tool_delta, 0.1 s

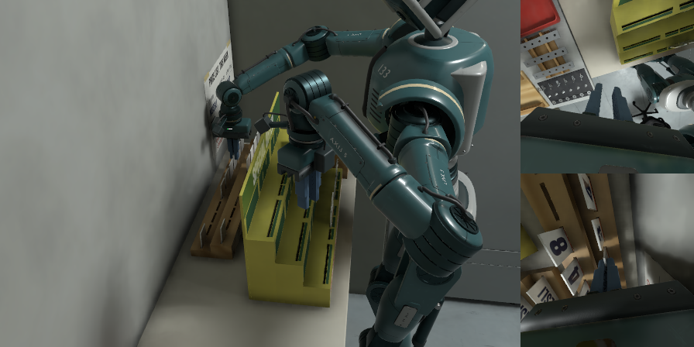R -128 859 1387, 0 100 1, -98 -1 19, 2. L 55 572 766, 0 100 0, 66 0 75, 20. Base. Camera 922, -3 56 83, 100 6 0

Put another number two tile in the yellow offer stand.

R500500495500500500499 L500500500 B500500500
